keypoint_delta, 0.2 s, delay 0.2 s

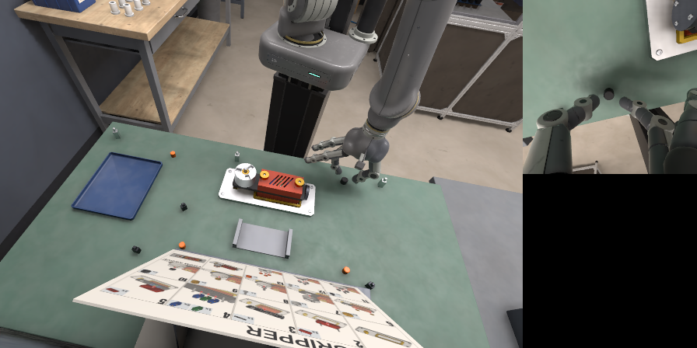R 320 596 460, 0 100 0, -88 0 48, 33, tips 0 -30 176, 30 124 157, 0 27 178, -30 124 157. Base. Camera 641, 7 80 59, 100 -9 0

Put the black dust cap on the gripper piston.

R500517497t500500500i500500500m500500500r500499501 B500500500
